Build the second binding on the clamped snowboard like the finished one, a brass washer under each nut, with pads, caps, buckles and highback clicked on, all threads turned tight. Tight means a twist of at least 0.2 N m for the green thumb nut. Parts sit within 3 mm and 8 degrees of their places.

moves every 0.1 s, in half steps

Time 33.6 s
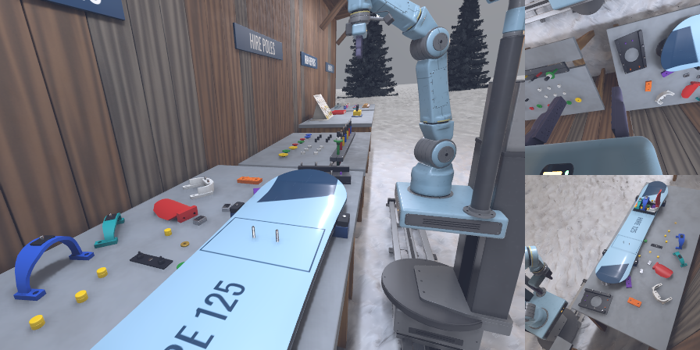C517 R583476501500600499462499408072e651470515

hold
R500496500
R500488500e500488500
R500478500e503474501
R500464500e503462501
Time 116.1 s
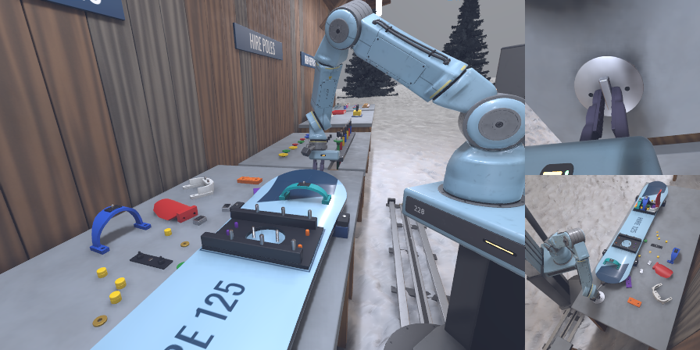C517 R543579486493598484408500539011e559463447

R500470500
R499438498
R498418492
R493416483
R485420465
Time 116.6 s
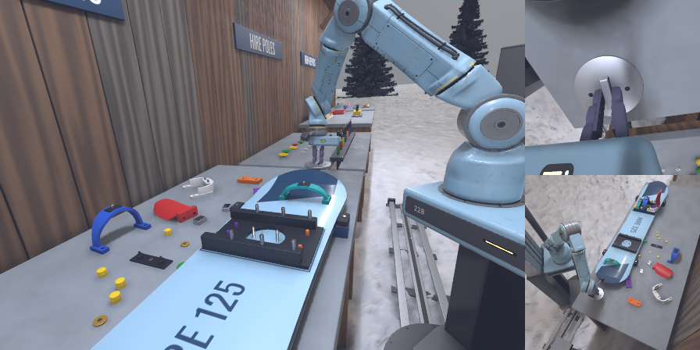C517 R542563485493598484408500539011e563453439

R477430444
R465450423
R460470410
R457484400
R458492397
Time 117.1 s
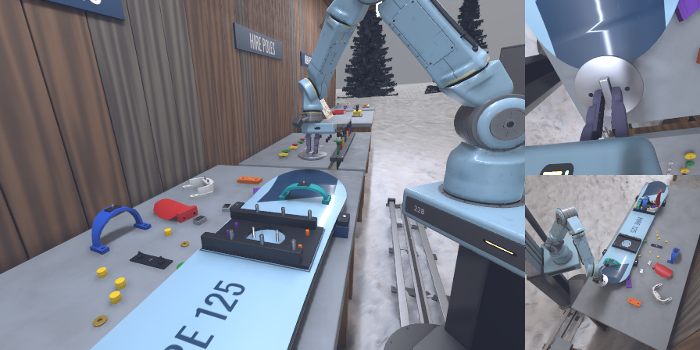C517 R533551464493598484408500539011e567444421

R458496397
R456494398
R460494401
R459494399
R456494398500498500500
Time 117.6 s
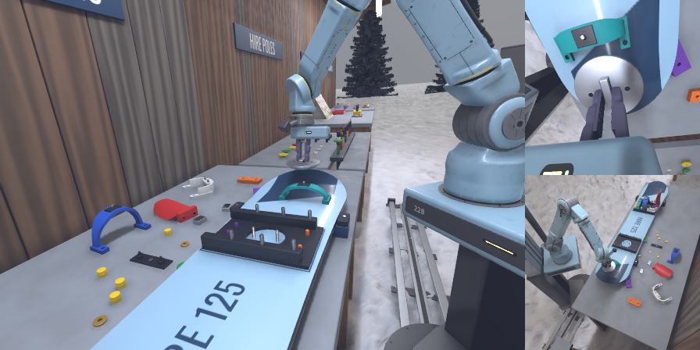C517 R522550436494599484408500539011e568441404

R456492398
R457494400
R456494398
R457494400
R458494402
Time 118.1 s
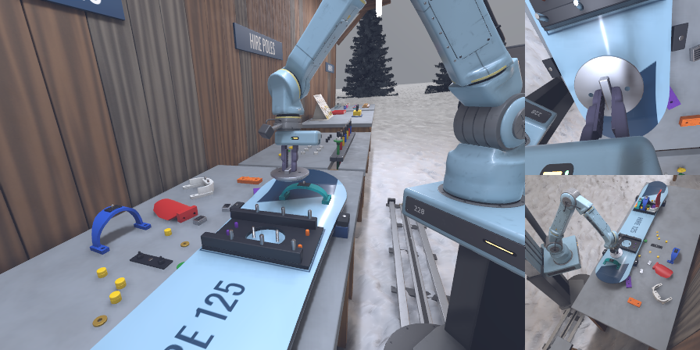C517 R510548408494599484408500538011e568443388

R457494400
R456494398
R457498400
R457504400500500500500
R465524419
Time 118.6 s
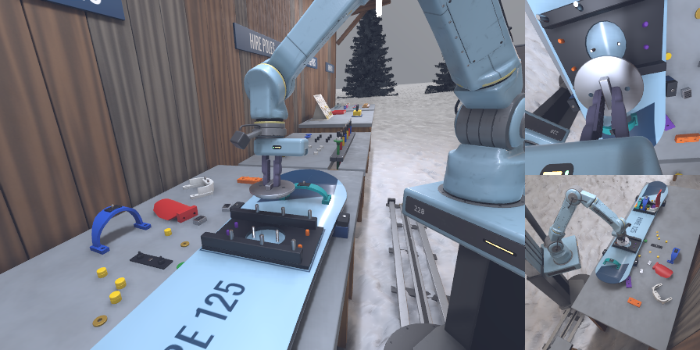C517 R498548380494599485408500538011e566448374

R474546441
R486556471
R495554487
R499532498
hold
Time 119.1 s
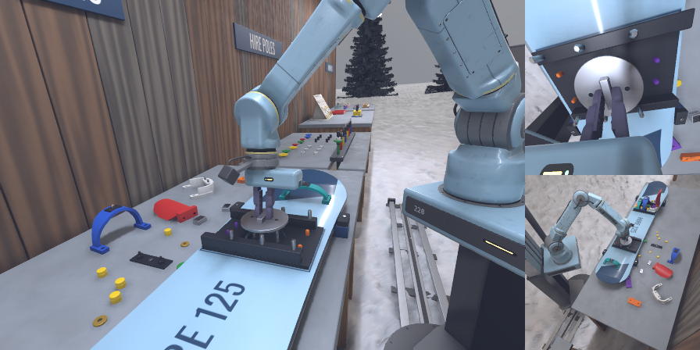C517 R495560371494599485408500538011e559457368

R501498502
hold
hold
hold
R499502498498498501500
R500504496
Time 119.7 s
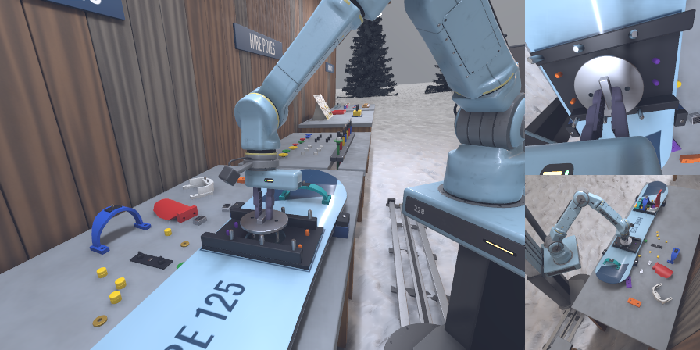C517 R495561371494598484407500537011e559457368

R501510497
R502514499
R500518500
R500524500
R500526500
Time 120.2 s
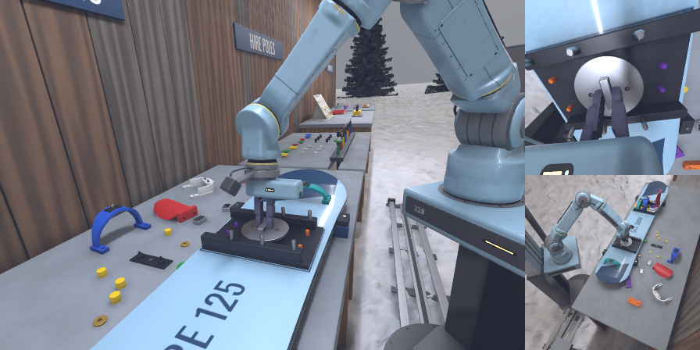C517 R495566371494598484407500537011e557459368

R500526500
R501516502
hold
R500500500
hold
R500502500500500500510
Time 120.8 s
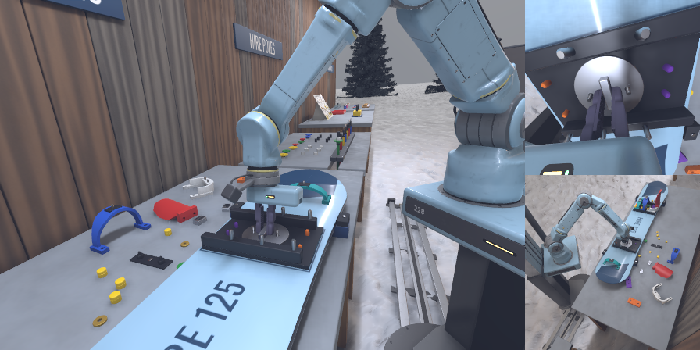C517 R495569371494598484407500537011e555461368

R500502500500500500504
hold
hold
R500500500
R498494501
R499486503
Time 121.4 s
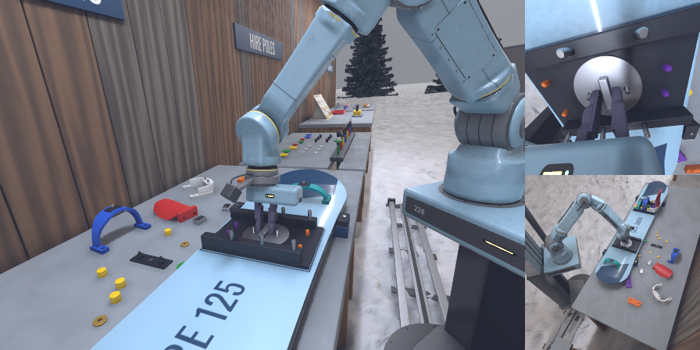C517 R495568371494598484407500537015e556461368

R500478504
R500478504
R499486503
hold
hold
hold
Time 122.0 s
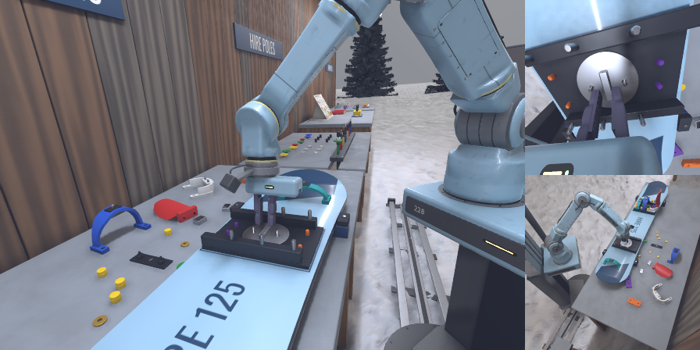C517 R495564372494598484407500537015e557458369

R492474502501496502500
R480450505504488502515
R450456513512470505500
R418482521518454508500
R400504527520444507500
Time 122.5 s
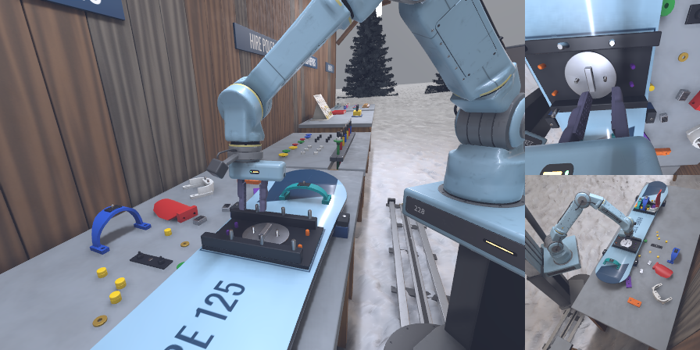C517 R484556375493599490402495517030e555460370

R398514528522442506500
R398518528524442505500
R397520526523442503500
R406522526520446503500
R414526523519452501500
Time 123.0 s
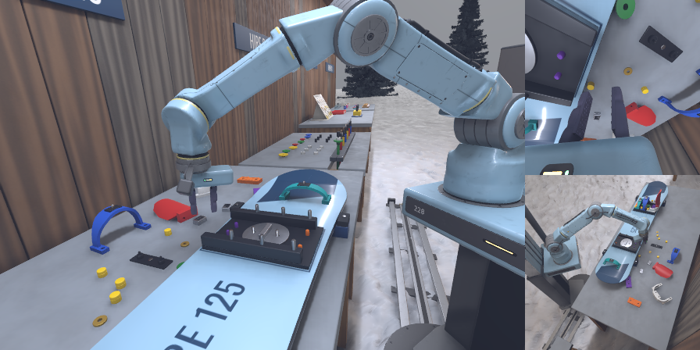C517 R458561382491599506407494463030e539481375

R429534520516460500500
R444550515513468499500
R462558510509478500500
R480558502504490500500
R493542499
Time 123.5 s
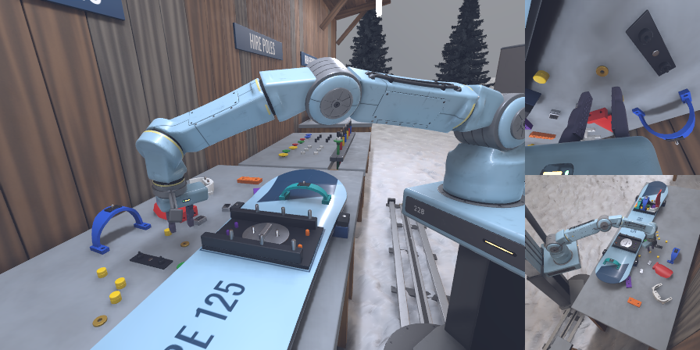C517 R445574385490599514420500440030e530503381

R497520499
hold
hold
hold
R508516498
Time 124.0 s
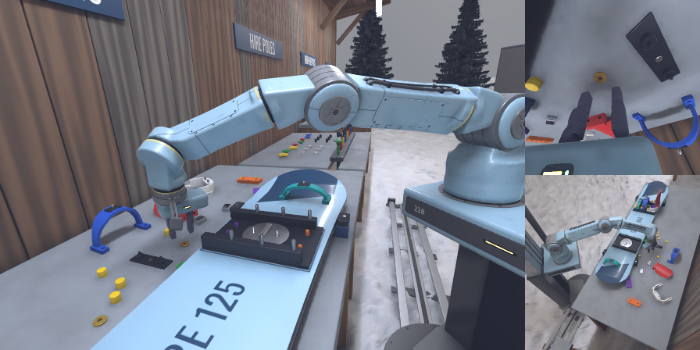C517 R445577385490598514420500440030e529505381

R513532495500498500500
R511532496
R505522502
R502510503
hold
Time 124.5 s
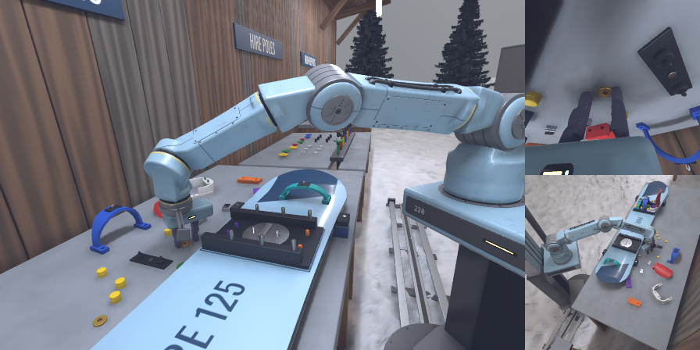C517 R447582385490598514420500440030e529505380

R499504503500500500481
hold
hold
R497504499
hold
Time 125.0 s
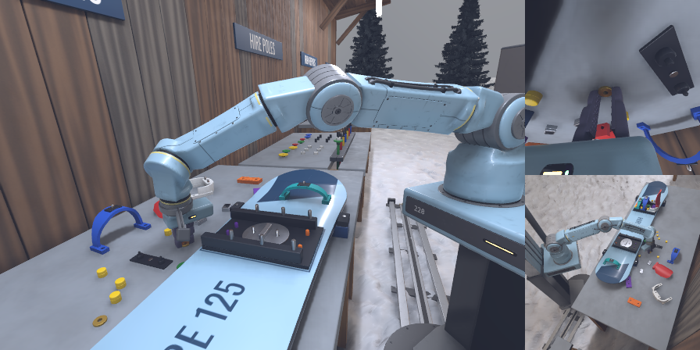C517 R447582385490598514420500440017e529505380

hold
hold
R499504498498500501490
hold
hold
hold
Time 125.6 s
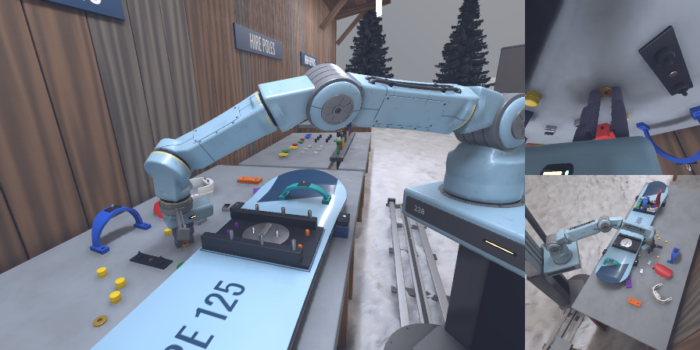C517 R447582385490599514420500439017e529505380

hold
R502476499
R508448498500498500500
R523426492500492500500
R540428486500484500500
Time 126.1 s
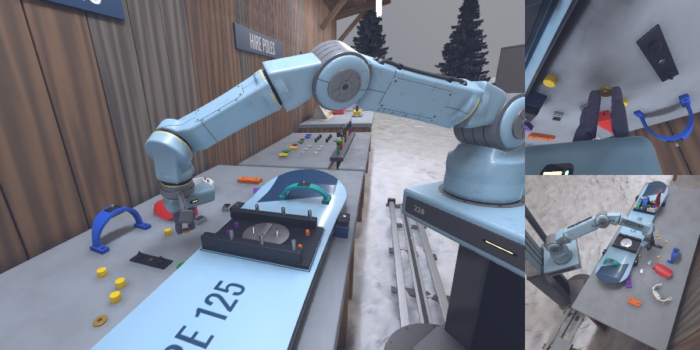C517 R450571384489599513423499436017e532496378

R562436479500476500500
R579446473501472497500
R588454468501468497500e565398477
R591460469499466498500e568406482
R591460469500468500500e567414492
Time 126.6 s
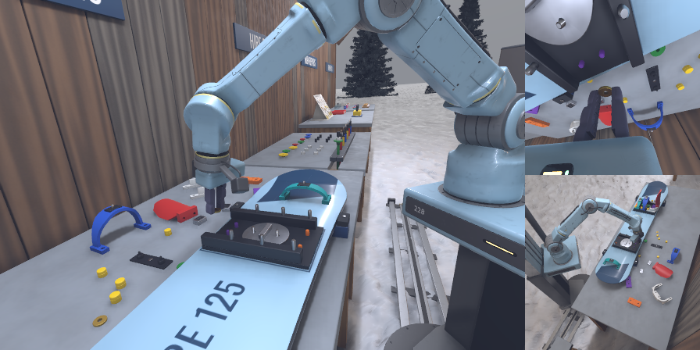C517 R472557377486599509444499417017e548467373

R587464471502468499500e565422497
R581484472502470499500
R570510477500474500500
R541534488500484500500
R518542495
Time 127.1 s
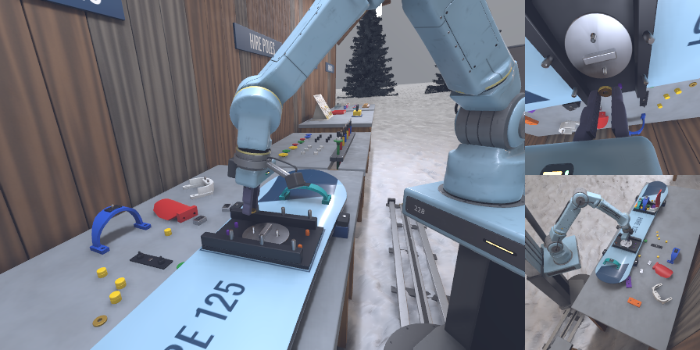C517 R489558371484599506463500407017e560454372

R503532498
R500512500500500500500
hold
hold
R500510500502500503500
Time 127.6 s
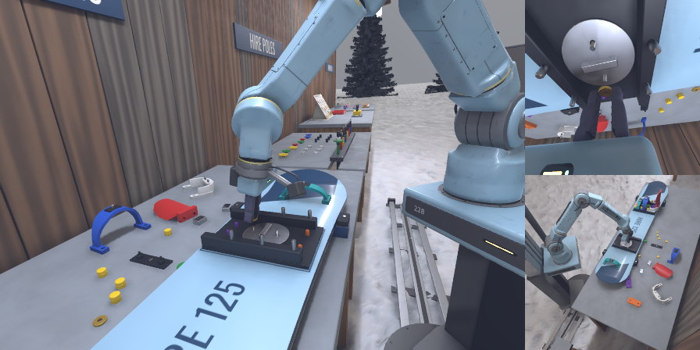C517 R489561371484598506463500407017e558456372

R500520500505500504500
R500522500504500502500
R500520500501500502500
R501522502
R500524500
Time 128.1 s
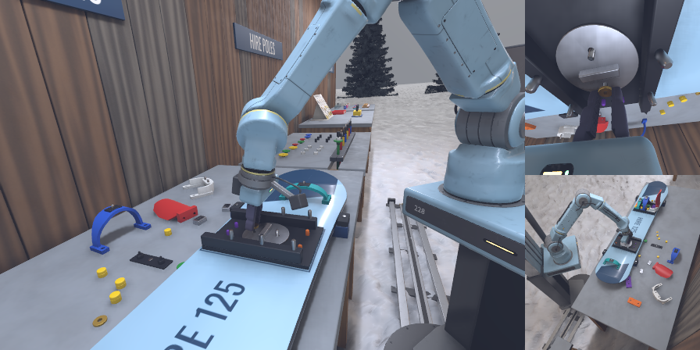C517 R489566371481598508463501407017e557458370

R500526500
hold
hold
hold
R502500499500500500510
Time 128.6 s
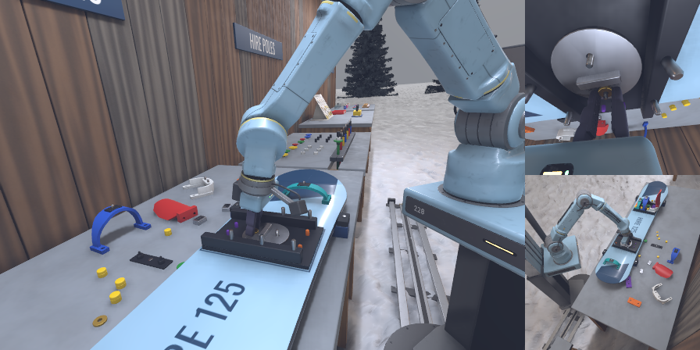C517 R489569372482598508463501407017e556460370

R502500499500500500509
hold
hold
R499494498
R498484497
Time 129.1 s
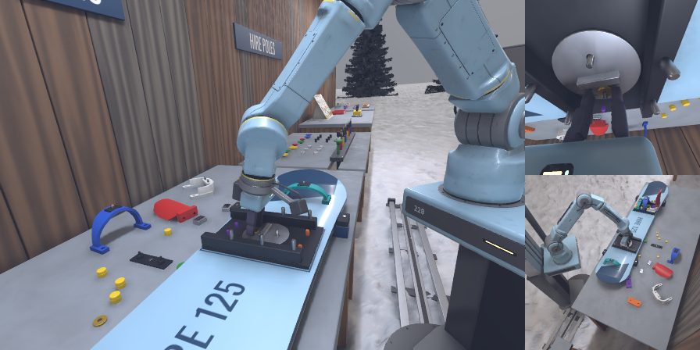C517 R489568371482598508463501407026e556459369

R500482496
hold
R500498500
hold
hold
R496472498498504501500
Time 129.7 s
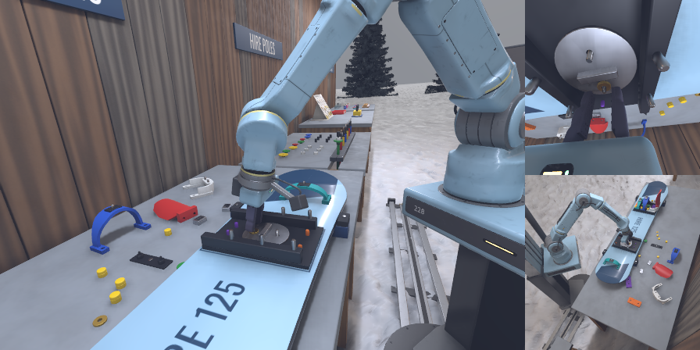C517 R489566371482598508463501407026e557458369

R490444494497510502504
R475436484490526506500
R458450475482542508500
R446470471475552509500
R444486470474556510500
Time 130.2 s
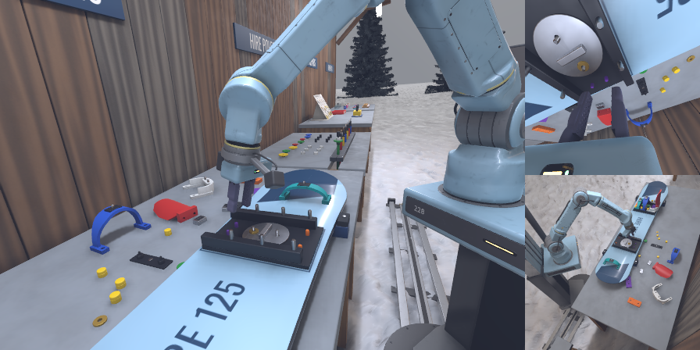C517 R481553366477597502438487422030e560456369

R443496468471558510500
R441502465468558509500
R440504467469558506500
R441506469468558504500
R443504468466556505500
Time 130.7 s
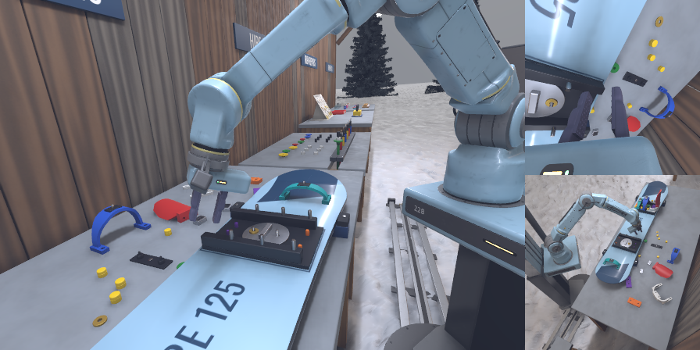C517 R465553356468594490410467472030e553465365

R441504469465556504500
R441504469463554500500
R443504468463554500500
R441504469462554498500
R441508465460554498500
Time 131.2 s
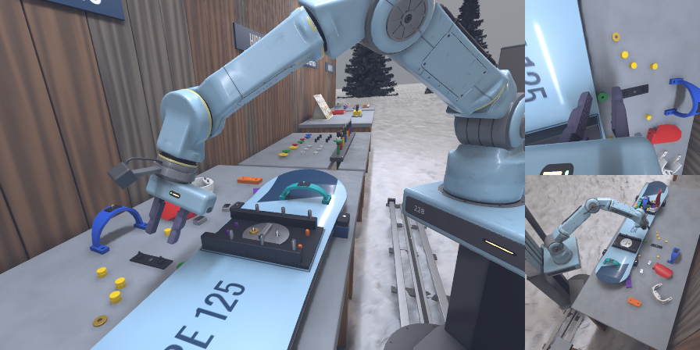C517 R450554347460589478411467532030e546477363

R438516468459552496500
R442522471460548495500
R446534473462546494500
R451546475465540495500
R463558480472530495500
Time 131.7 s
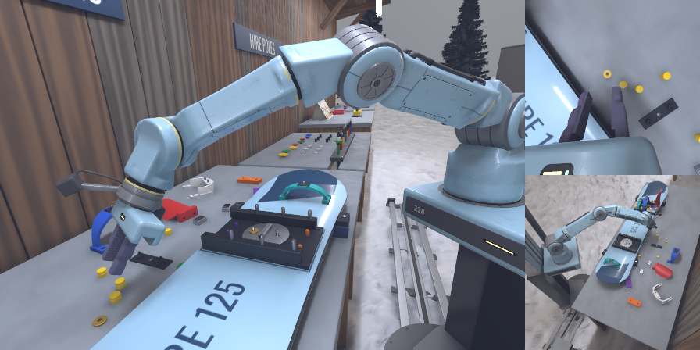C517 R435562339452581467435492575030e537496364

R475564489482520496500
R485564495490512499500
R494556497
R499534498
hold
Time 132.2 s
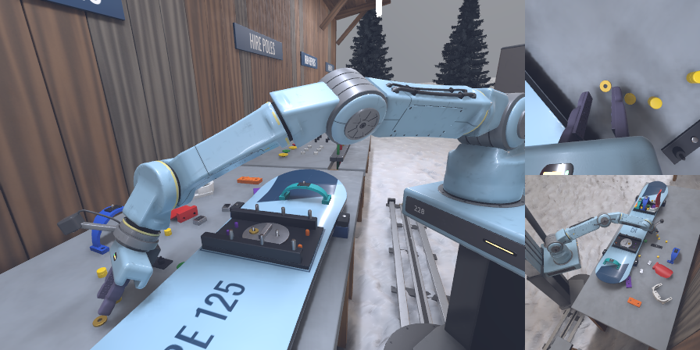C517 R431576337450579465442500582030e534509365

hold
hold
R493514495
R485526490498500501500
R485528490
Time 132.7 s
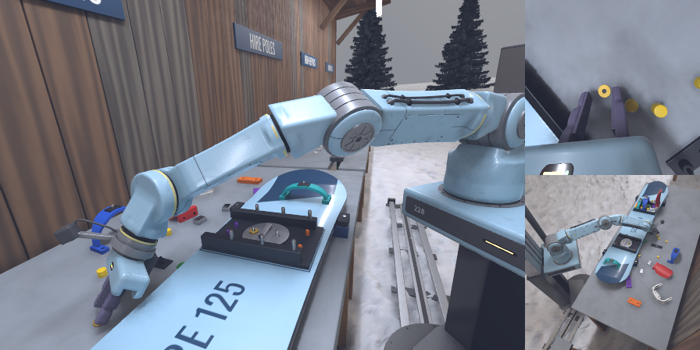C517 R430580335450579464442500582030e533514366

R491518492
R496508493
hold
hold
R502500499500500500481
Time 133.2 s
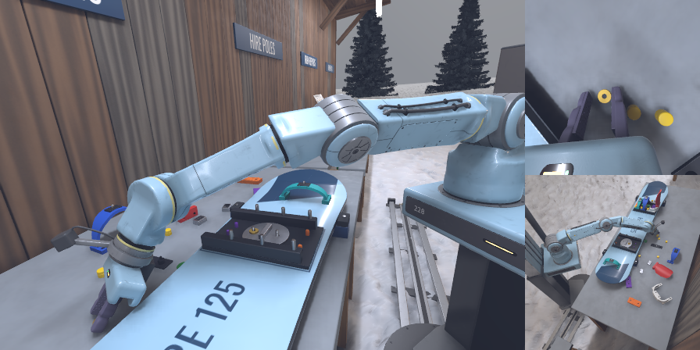C517 R429582334450579464442501582030e532519367

hold
hold
hold
hold
hold
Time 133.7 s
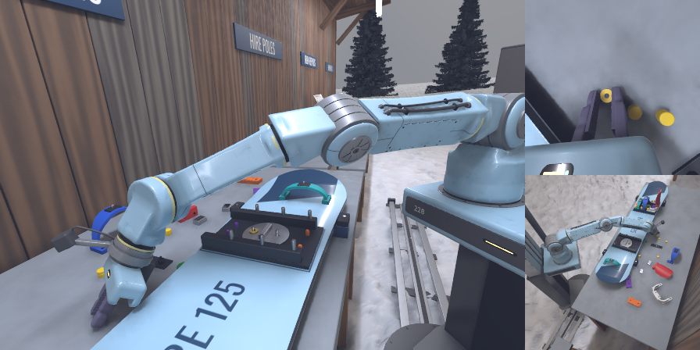C517 R429582334450579464442501582018e532518366

R498500501500500500490
hold
R500500500
hold
hold
hold
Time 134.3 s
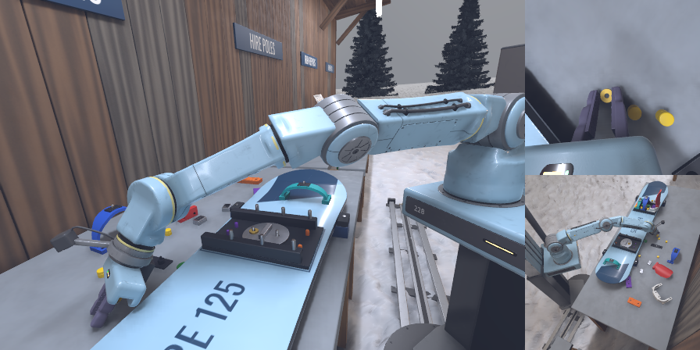C517 R429582334450579464442501582018e532519367

hold
hold
R505470502503498501500
R512438505506492499500
R535424512515476494500
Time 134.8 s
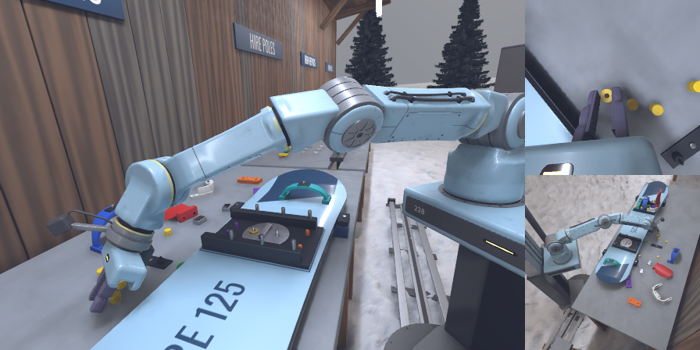C517 R431573335452580464438498579018e533512365

R554438522523460492500
R570450527526446490500
R577468530527440487500
R579480533526436485500
R582480531522434485500
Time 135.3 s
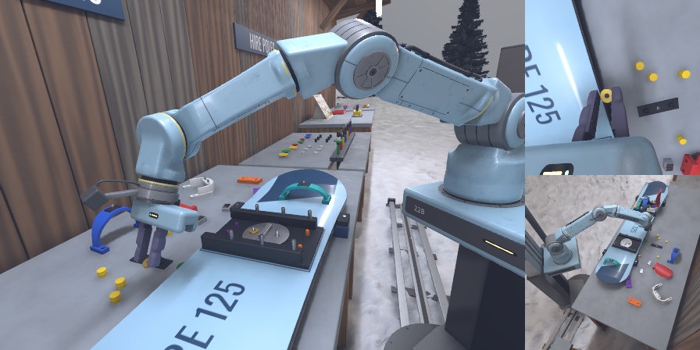C517 R450562343479592466407491535018e538491367

R580480531517434486500
R579480533513432486500
R579480533507430484500
R581480532503430485500
R579480533497432483500
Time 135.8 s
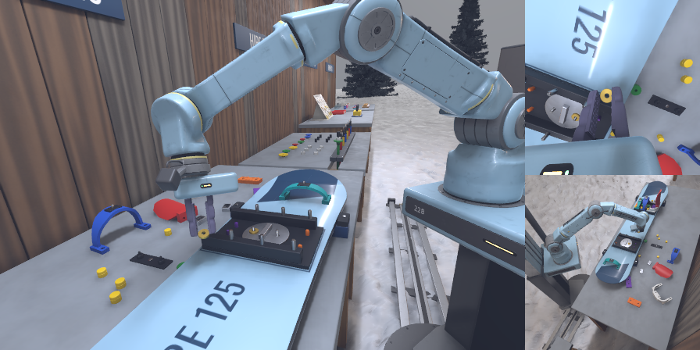C517 R471556352511595470404503473018e541478373

R581478532495432482500
R579476533490432483500
R581476532486432483500
R580480535481434483500
R577488534478438482500
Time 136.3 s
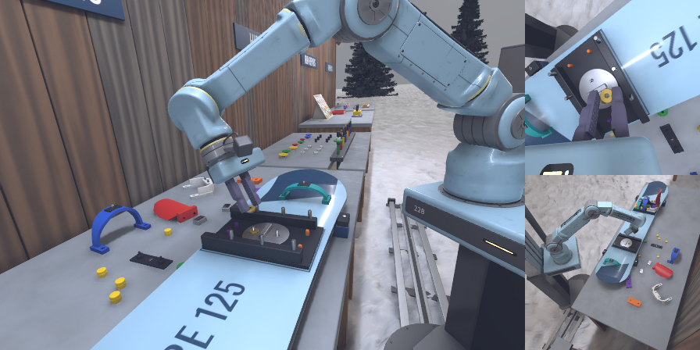C517 R492550361542587474438507422018e543470382

R571508531477444481500
R558530525479454484500
R536550514485470490500
R516552507493488495500
R504536502497496499500
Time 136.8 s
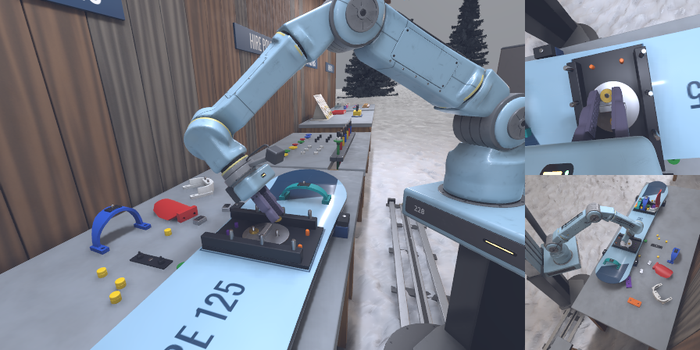C517 R503560366558578477463500407018e541472388

hold
hold
hold
hold
R500502500502500503500
R500504500505500509500
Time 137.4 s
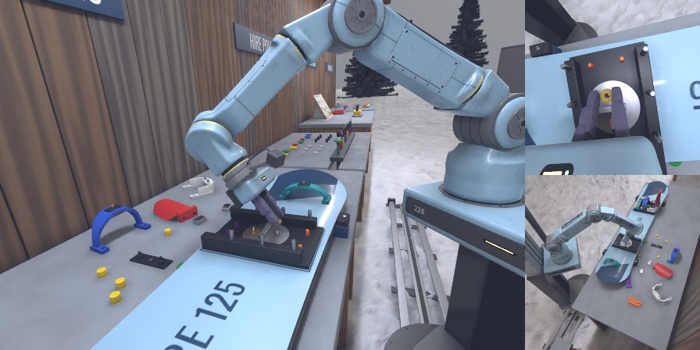C517 R503561366557579478463500407018e540473388

R501504497506500510500
R501506497506500510500
R499512498e505498484
R500516500
R500516500
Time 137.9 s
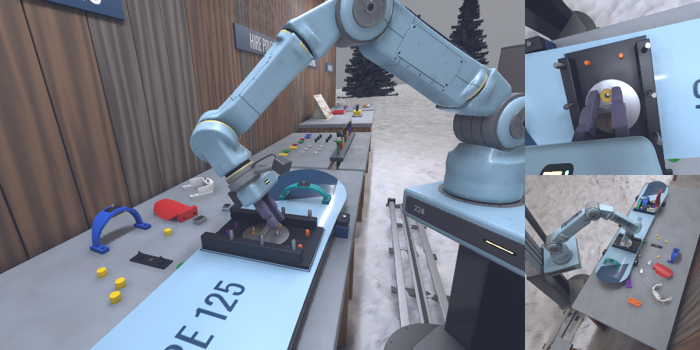C517 R503563366551584481463501407018e542471384

R500516500
R500516500
R500518500
R500512500
hold
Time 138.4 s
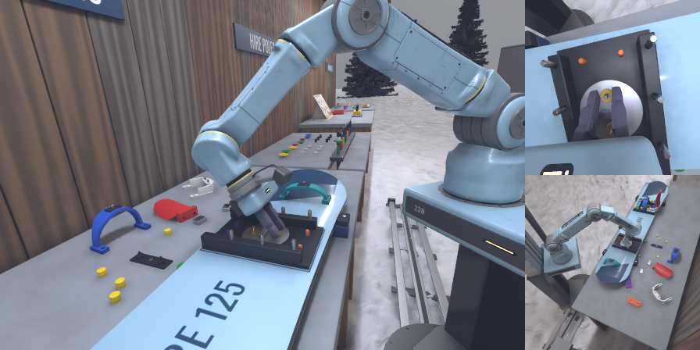C517 R503568366551584481464501407018e541473384

hold
R500500500500502500510
R500500500500500500508
hold
hold
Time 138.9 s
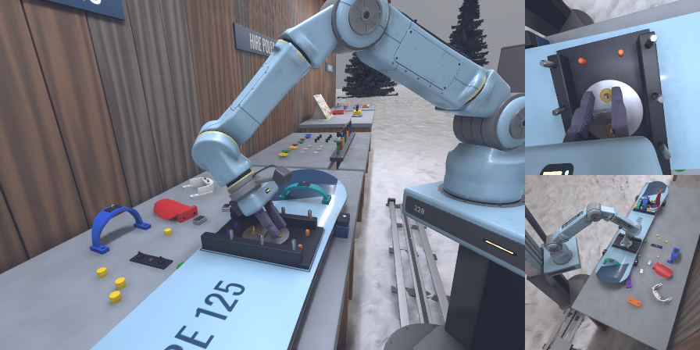C517 R503567366551584481464501407026e541473384

hold
R493492499
R488484500
R491488500
hold
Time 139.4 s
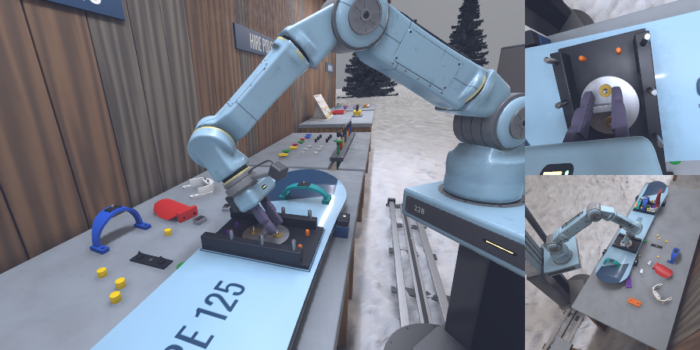C517 R501565366551584481464501407026e541473384

R500500500
hold
R500494500
R492472498501500502500
R479450496504500507510
R451450491507500517500
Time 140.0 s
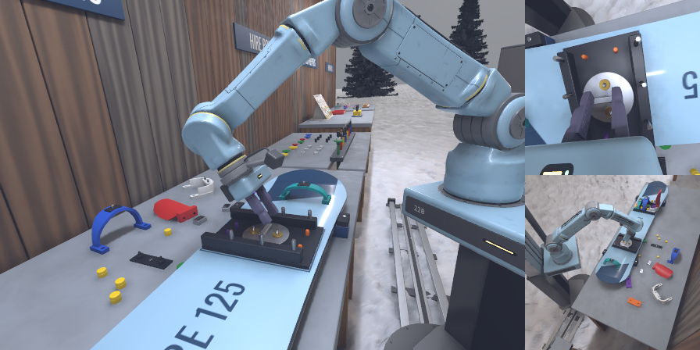C517 R498558365548586483464502407032e542471384

R422464484510500526500
R401482480513500534500
R395492477515500538500
R389494475514500540500
R390500477513500539500
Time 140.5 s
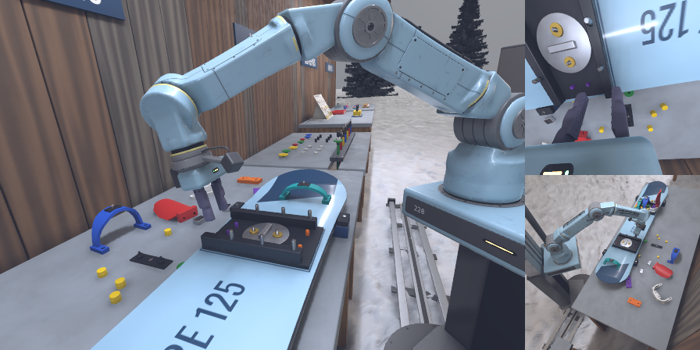C517 R471554359518598494464501407036e540478378

R405516483513502534500
R420536485510502529500
R451548491505500518500
R477550497502500508500
R493534499
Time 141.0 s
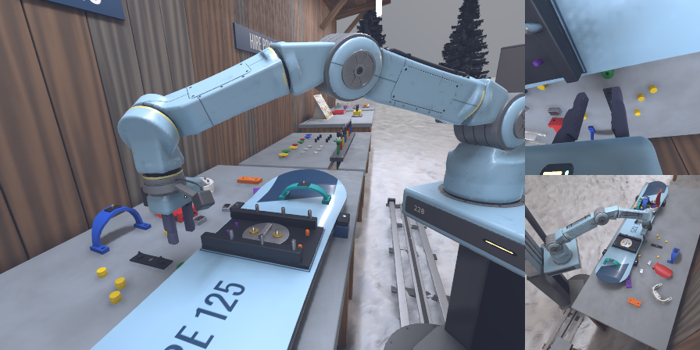C517 R457564356501600500463501407036e534493374

hold
hold
hold
R495518498501500502500
R491534496
R493544495
